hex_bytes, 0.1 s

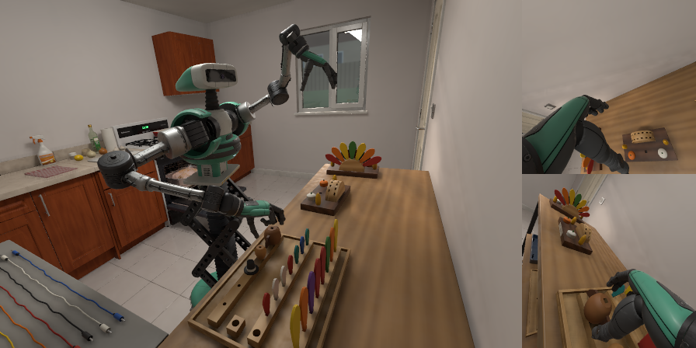R -10 431 698, 32 94 12, 89 -34 31, 77, tips 16 0 125, 24 93 126, 6 91 126, -10 40 66, -22 39 59. L 222 9 1007, 0 100 0, -97 0 24, 96, tips 15 12 123, 21 -106 124, 4 -106 125, -13 -107 122, -28 -104 102. Base. Camera 1402, -3 33 94, 100 8 0

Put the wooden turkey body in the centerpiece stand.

806803856800800800429800800800800800800800800800800800800800800800800800800800800800000800800800800800800800800800800800800800800800800800800
